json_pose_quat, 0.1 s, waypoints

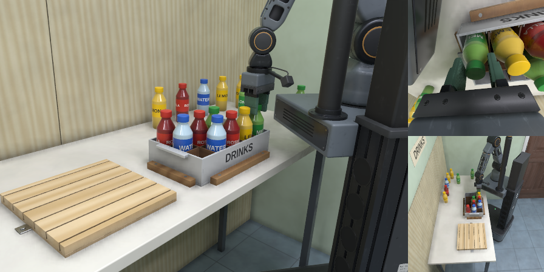R 138 271 139, 0 -1 -100, -61 79 -1, 40. Base. Camera -778 630 388, 92 -21 -33, -21 -98 4
{"arm": {"position": [0.138, 0.271, 0.139], "rotation": [0.001, -0.321, 0.947, -0.003], "gripper": 0.040}, "base": [0.000, 0.000, 0.000]}

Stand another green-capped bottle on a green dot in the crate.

{"arm": {"position": [0.138, 0.271, 0.155], "rotation": [0.002, -0.319, 0.948, 0.002], "gripper": 0.048}}
